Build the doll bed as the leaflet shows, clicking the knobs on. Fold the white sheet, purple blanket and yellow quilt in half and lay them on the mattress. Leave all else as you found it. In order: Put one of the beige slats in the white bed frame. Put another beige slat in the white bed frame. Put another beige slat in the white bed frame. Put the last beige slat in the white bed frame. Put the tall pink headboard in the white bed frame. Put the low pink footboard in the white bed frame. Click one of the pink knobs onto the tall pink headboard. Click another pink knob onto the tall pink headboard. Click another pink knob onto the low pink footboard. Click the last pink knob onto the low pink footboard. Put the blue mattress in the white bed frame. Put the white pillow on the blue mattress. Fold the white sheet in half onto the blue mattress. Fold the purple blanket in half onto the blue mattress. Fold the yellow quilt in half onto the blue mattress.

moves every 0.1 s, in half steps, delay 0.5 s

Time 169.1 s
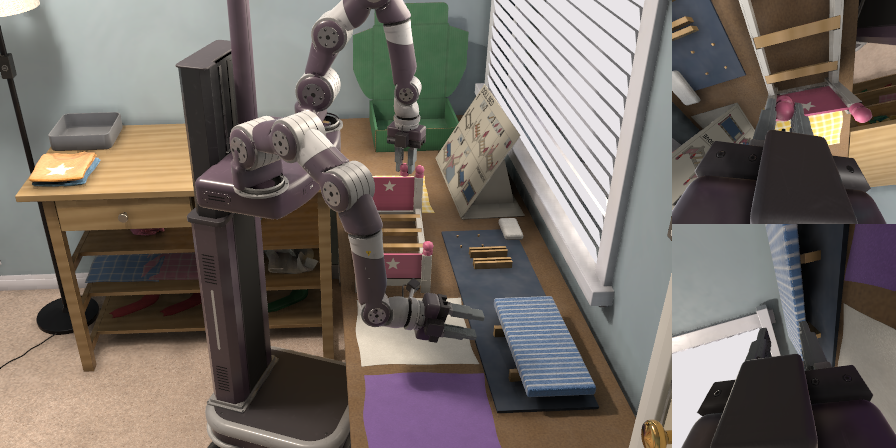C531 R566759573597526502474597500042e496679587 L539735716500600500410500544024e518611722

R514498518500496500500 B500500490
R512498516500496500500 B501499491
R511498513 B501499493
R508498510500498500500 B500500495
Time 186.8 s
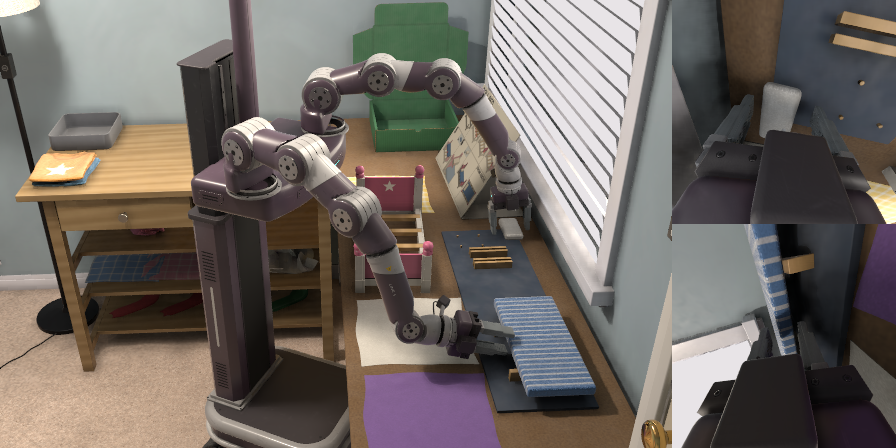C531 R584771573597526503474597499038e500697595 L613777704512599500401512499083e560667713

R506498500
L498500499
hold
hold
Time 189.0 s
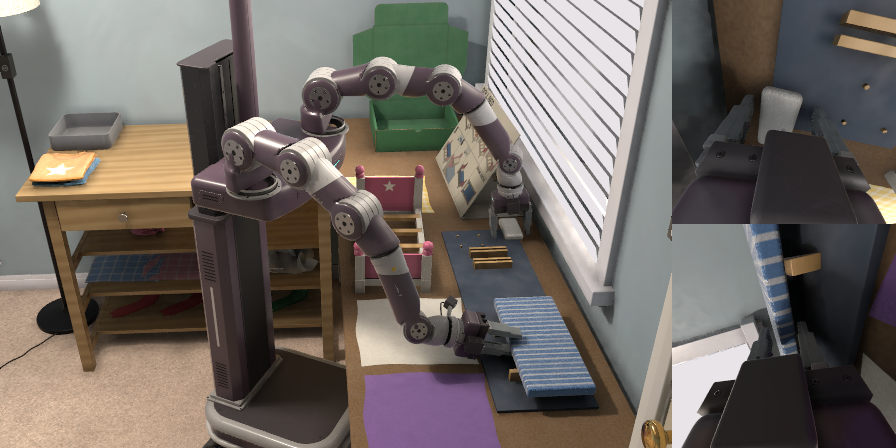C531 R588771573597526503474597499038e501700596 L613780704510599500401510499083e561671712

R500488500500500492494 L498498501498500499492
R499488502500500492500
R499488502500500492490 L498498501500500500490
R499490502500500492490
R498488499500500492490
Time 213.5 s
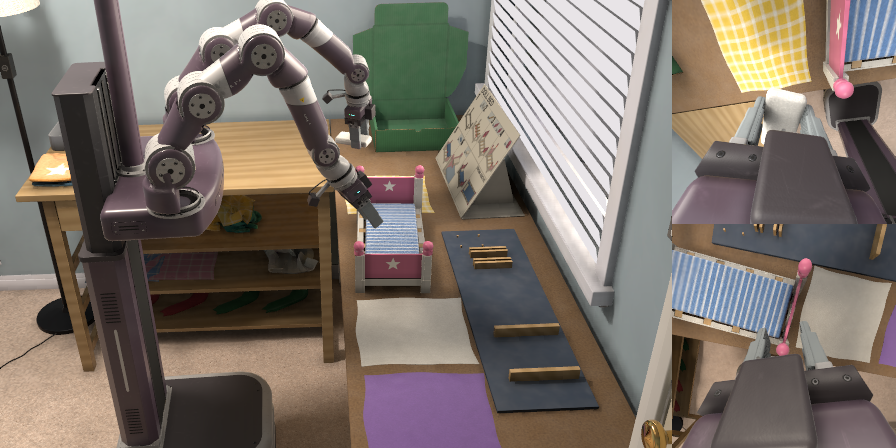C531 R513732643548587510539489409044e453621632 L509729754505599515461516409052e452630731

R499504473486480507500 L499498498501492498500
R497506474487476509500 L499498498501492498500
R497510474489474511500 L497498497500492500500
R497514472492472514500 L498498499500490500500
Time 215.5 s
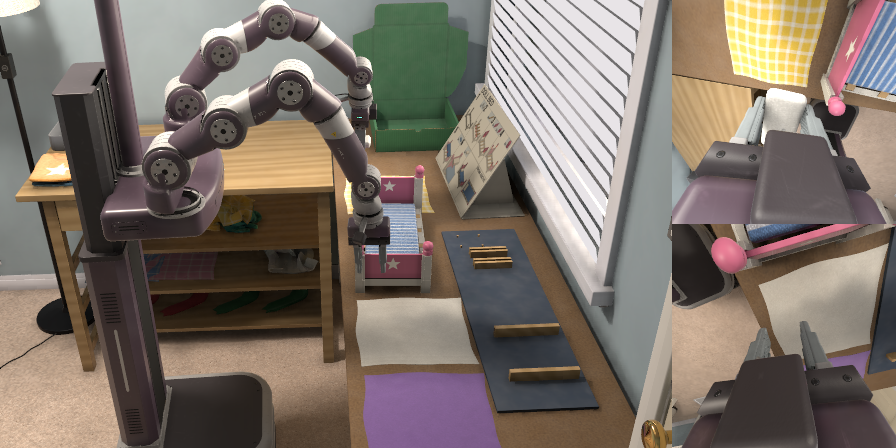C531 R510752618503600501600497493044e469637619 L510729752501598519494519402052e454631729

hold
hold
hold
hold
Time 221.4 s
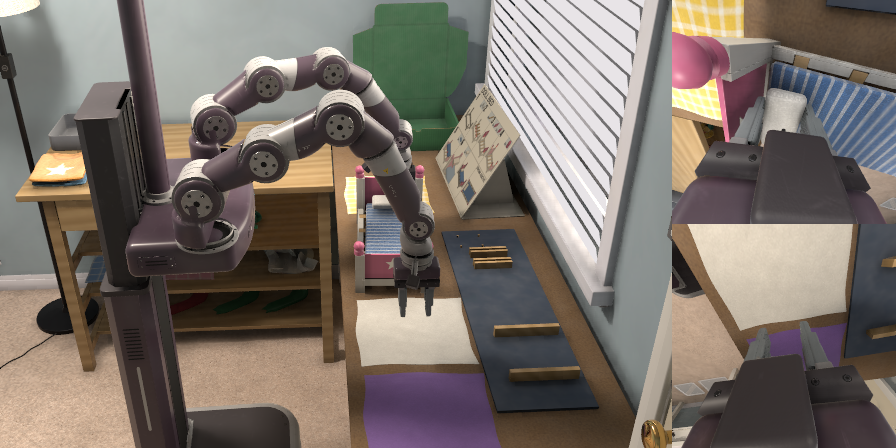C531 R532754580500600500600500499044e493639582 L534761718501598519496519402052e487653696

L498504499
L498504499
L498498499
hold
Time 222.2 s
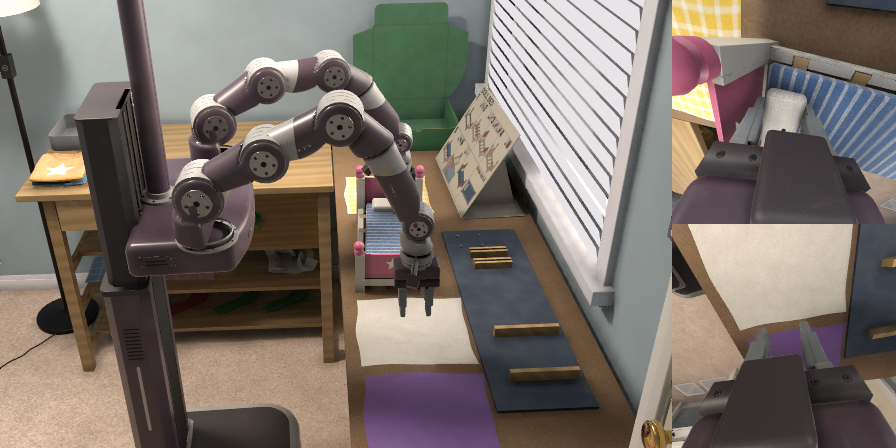C531 R532754580500600501600500499044e493639582 L534763718501598519496519402052e488655696

L498498499500500500514
L498498499500500500507
L499498498
hold
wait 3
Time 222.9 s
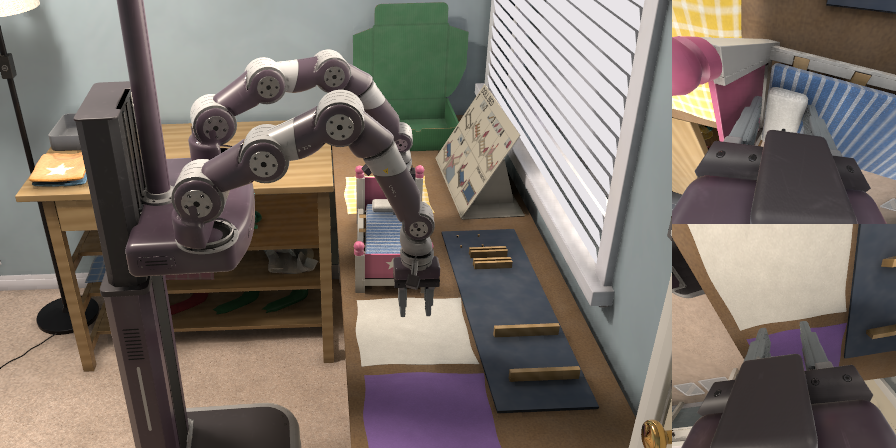C531 R532754580500600501600500499044e493639582 L534763718501598519496519402062e488655696

hold
R498500499 L498484499
L497466495500502500503
R498502499 L496448484500510500500
R498506499 L497436474500520500494
R498506499 L495436464500526500500
R498506499 L494444453498530501497
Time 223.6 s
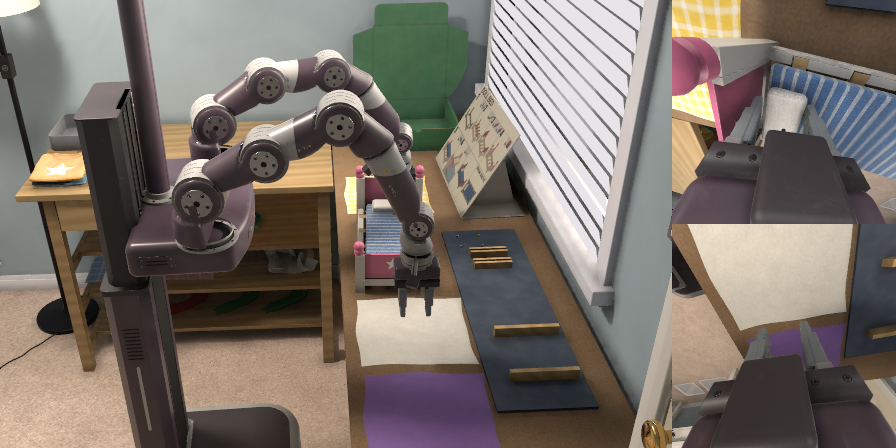C531 R532754580500600501600500499044e493639582 L534763718501598519496519402059e488655696

R498506499 L493462442495532503500
R500506500 L493480436495532505500
R500506500 L492488431494532507500
R498508499500500500505 L490490429492532506500
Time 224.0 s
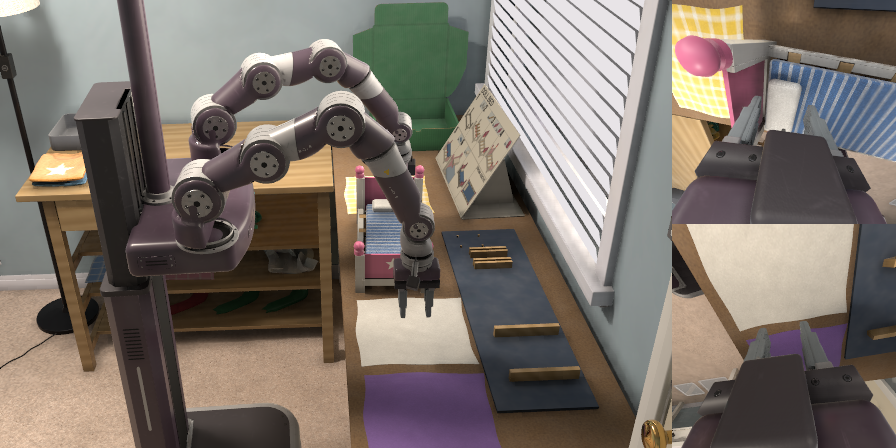C531 R532755580500600500600500499044e493640582 L534753715503598519488519403058e485646693

R498508499 L490492429493532504503
R498506499500500500497 L490490429493532504500
R498504499 L490490431492530506494
R498506501 L490490431492532506500
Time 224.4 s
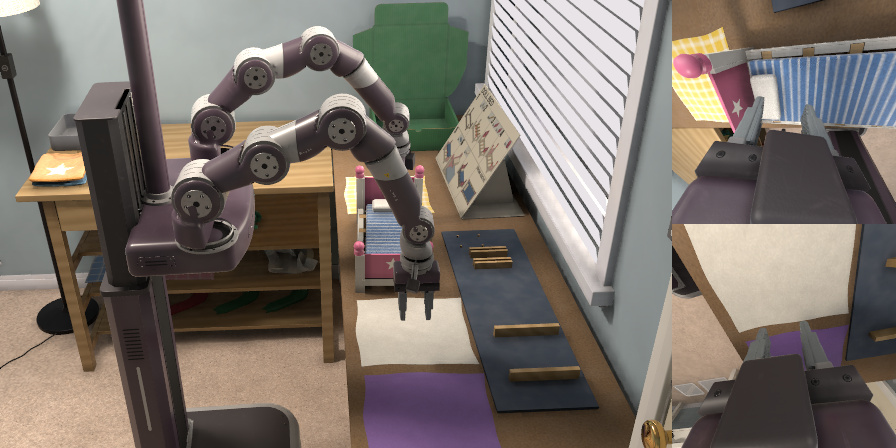C531 R532757580500600500600500499044e494642582 L533745703505599516466517408055e481638687

R498508501 L490490431493532504500
R498506499 L490490429493532504500
R498506499 L490490431493532504500
R498506501 L490490429493532504500
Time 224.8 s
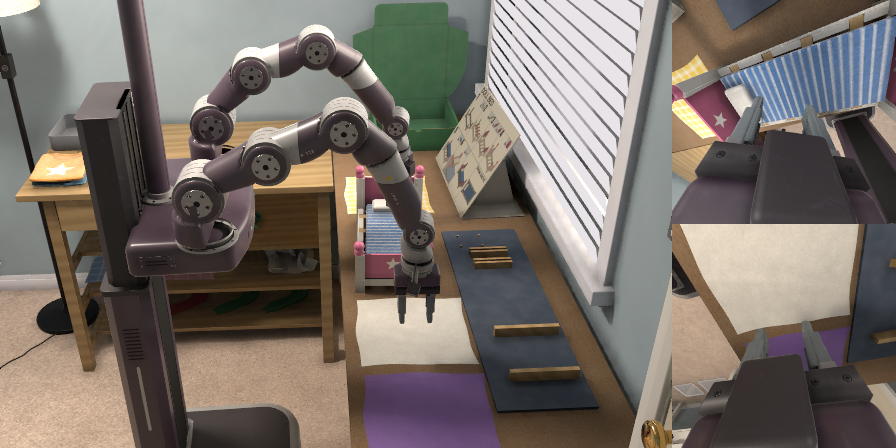C531 R532759580500600500600500499048e495643582 L532743687505599510444511418058e480635680

R499506502500498500504 L492494429495530505500
R500506500 L495496428495532503503
R500506500499500498497 L500500425496532501500
R498506501 L501502421498532501496
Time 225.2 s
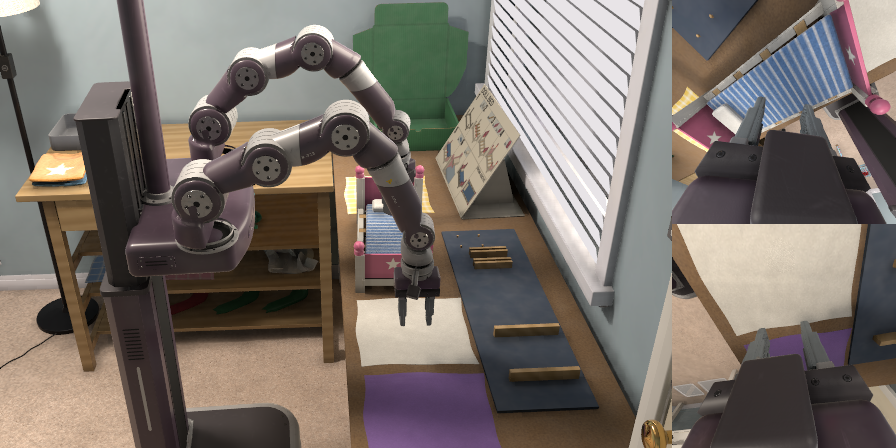C531 R532761580500600500600500499046e495645582 L530741672503600505425505434052e479633673

R498506501500500500500 L503504422499532502500
R498506499 L505506421500532500500
R500506500 L504508424498532499500
R499506502 L505514429498530499500
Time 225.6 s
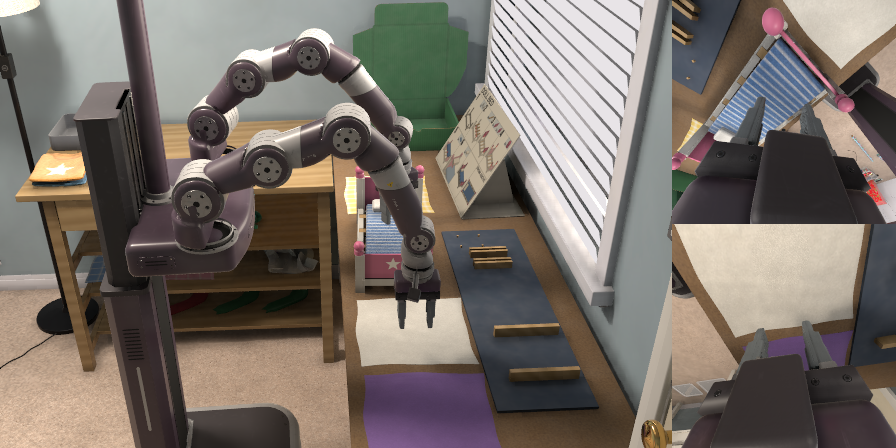C531 R532763580500600501600500500050e496646582 L529740656501600501412501453054e478634666

R498506501500500500505 L504532445498522499500
R498506501 L506552464498516499500
R499506502 L507570481499512498500
R499506502 L507580489499508498500
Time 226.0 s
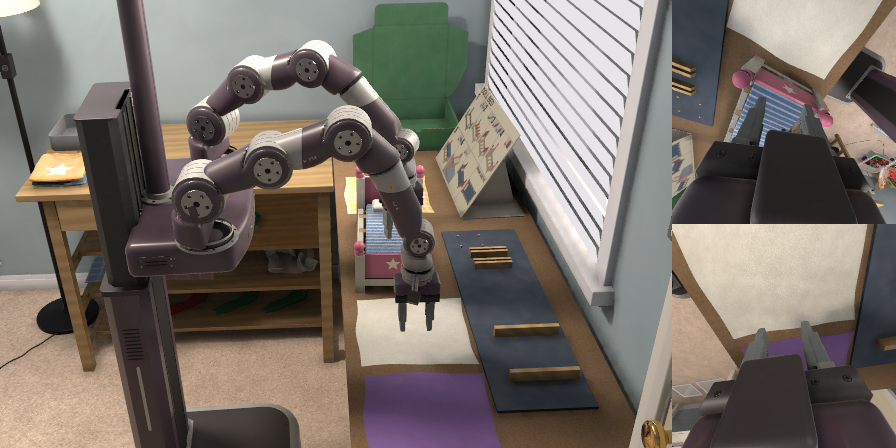C531 R532764580500600500600500500047e497648582 L529741639500600501403500476050e479638656

R498504501 L505576495498504499500
R498504501 L505566497498504499500
L502544499
R498500501500500500503 L500526500499502498500
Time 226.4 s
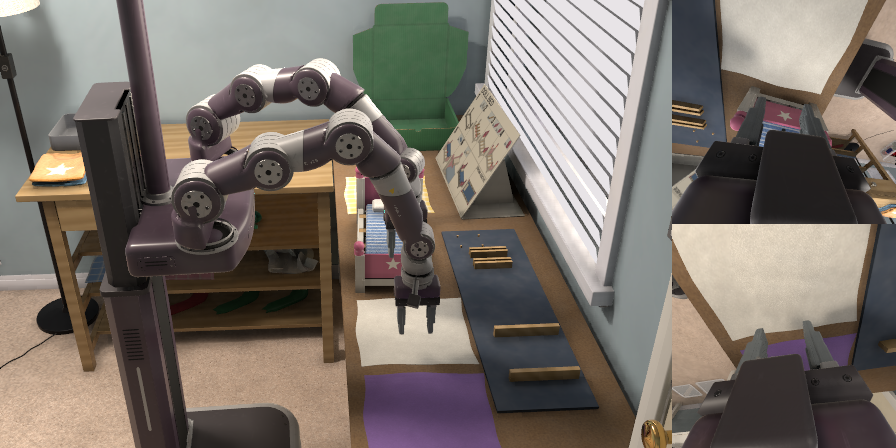C531 R533766580500600500600500500052e497649582 L531748626499600501400499494050e481647649

L499510502
R498498501500500500494 L499502502
hold
hold
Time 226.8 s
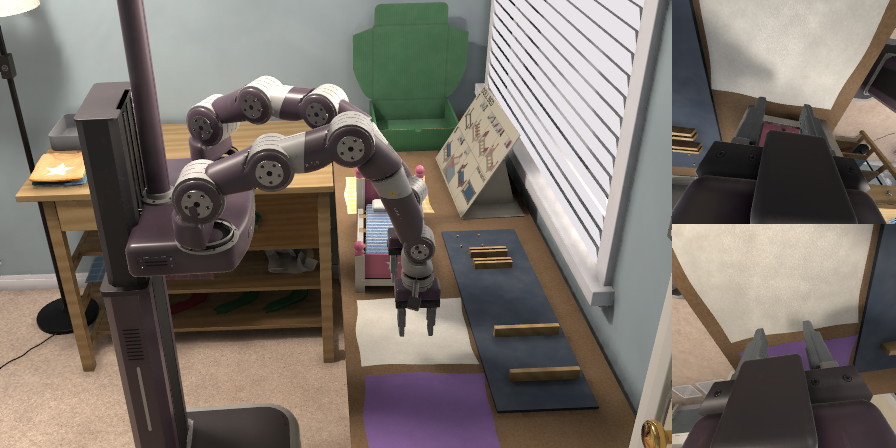C531 R533768580500600500600500500052e498650582 L532764624499600500400499500050e485660646

hold
hold
hold
hold
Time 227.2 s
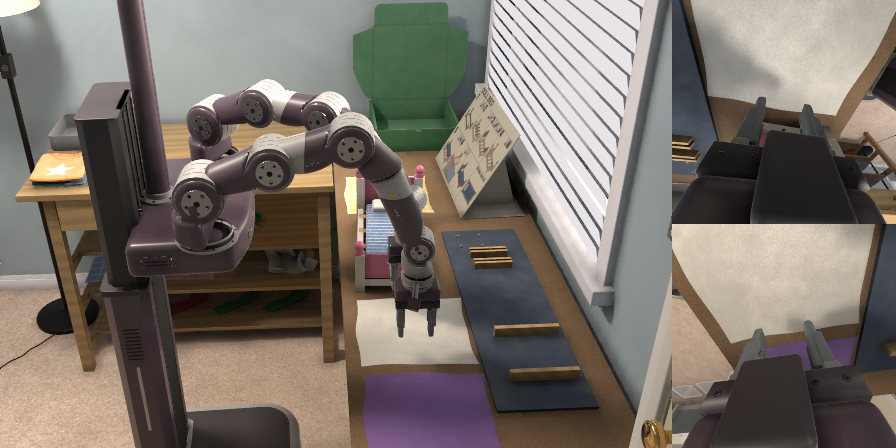C531 R533768580500600500600500500049e498651582 L533768624500600500400500501050e486663646

R497496503 L499498504
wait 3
R499506502 L498506501
R499518502 L499518504
R500530500499500498500 L503530505
R500538500 L505540505
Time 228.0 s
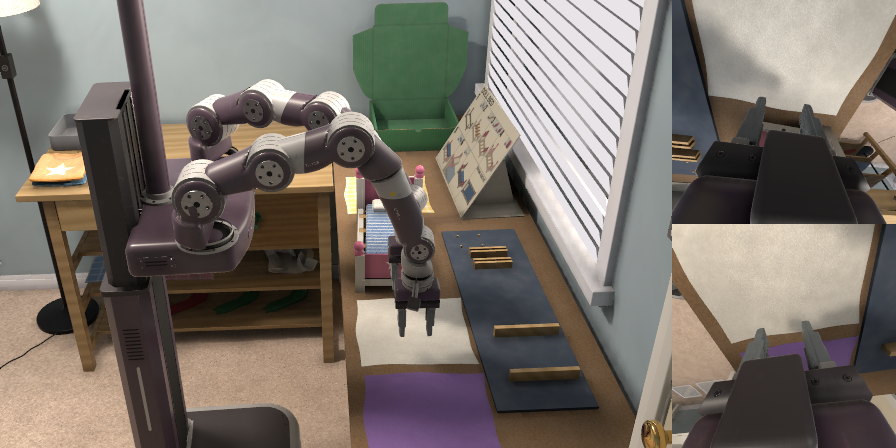C531 R533768580500600500600500500049e498650582 L533768624500600500400500501050e486663646

R500538500 L505540505
R500536500 L502536507
R500526500 L501524504
R499514502 L501512502501498498500
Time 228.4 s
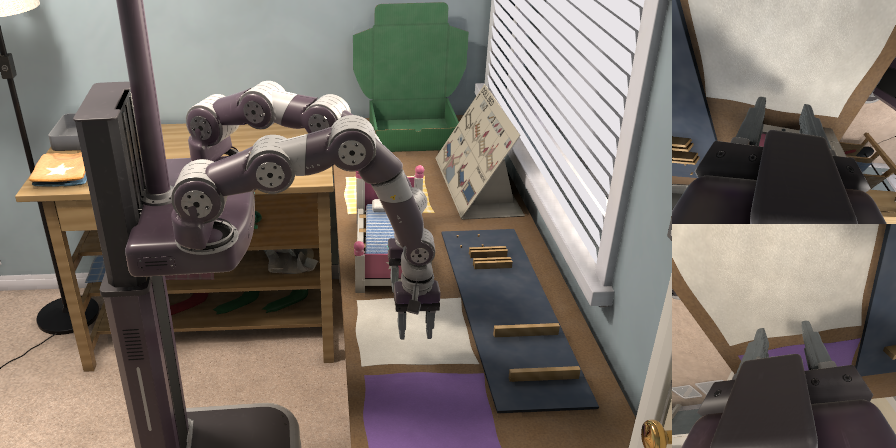C531 R533771580500600500600500500049e498652582 L533771624500600500400500501050e486665646

R498504501 L499506502
L498500501500500500500
hold
hold
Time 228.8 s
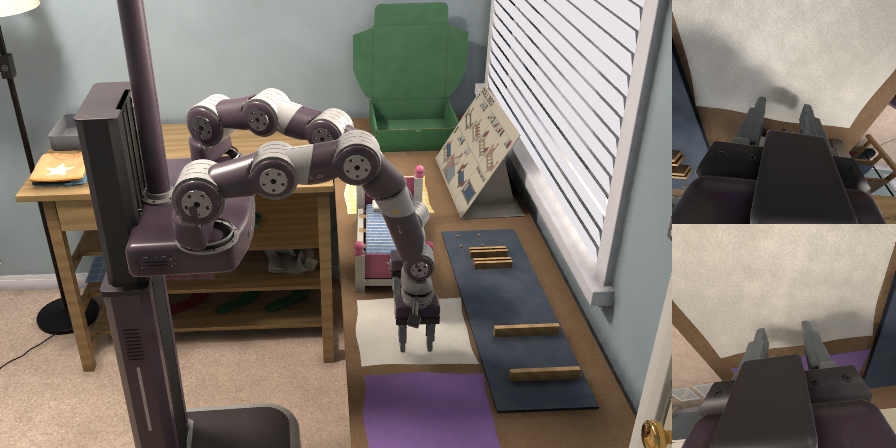C531 R533780580500600500600500500049e500660582 L534780625500600500400500501050e487674646

hold
R498500501 L498500501
R498502501 L498504501
R498504501 L498504501
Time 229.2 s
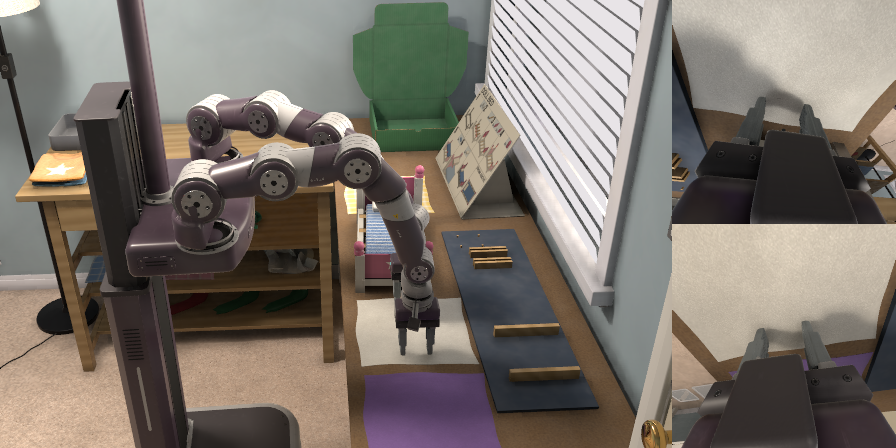C531 R533781580501600500600499500049e501662582 L535781625500600500400500500050e488676646

R499504502 L498504501
R499504502 L499504502
R498502501 L499504502
R498504501 L498504501
L498504501
L499504502
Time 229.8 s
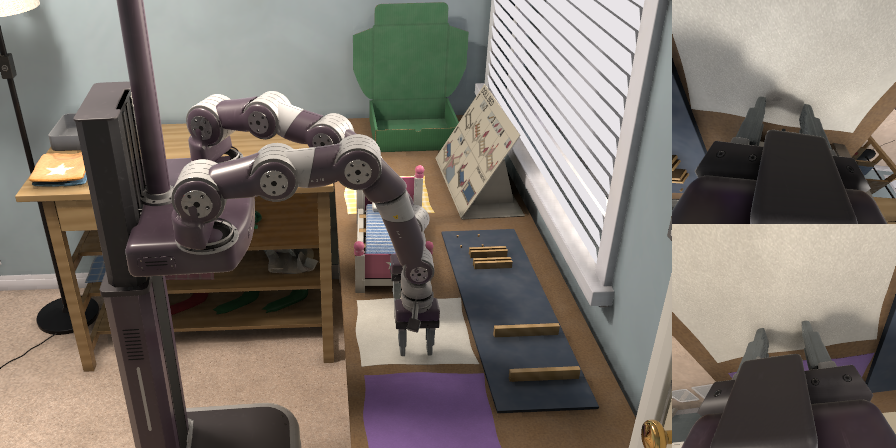C531 R533782580501600500600499500049e501663582 L535782625500600500400500500050e488677646

L499506502
hold
hold
R498504501500500500500 L498504501500500500500
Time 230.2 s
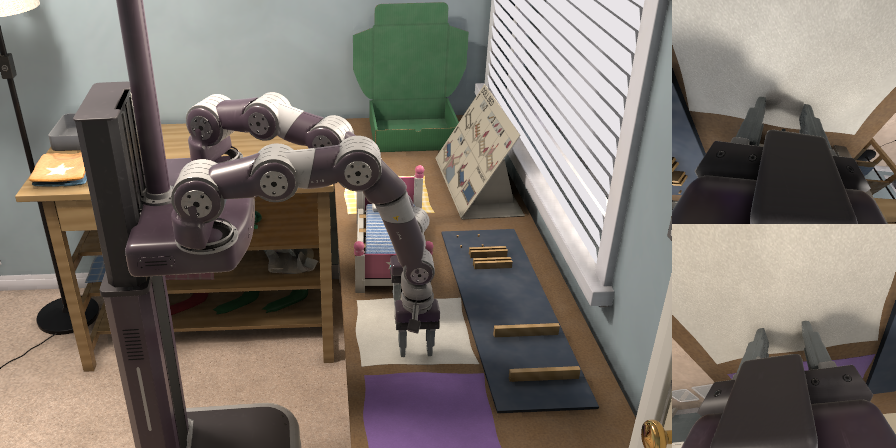C531 R533782580500600500600500500049e501663582 L534783625500600500400500500050e488678646

hold
R498504501500500500500
hold
L499504502
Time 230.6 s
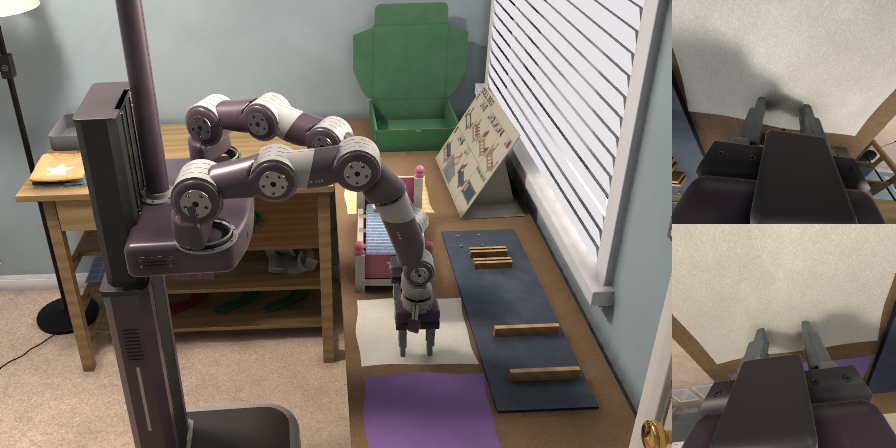C531 R533782580500600500600500500049e501664582 L535783625500600500400500500050e488679646

hold
R498506501 L499504502501500498500
hold
R498504501
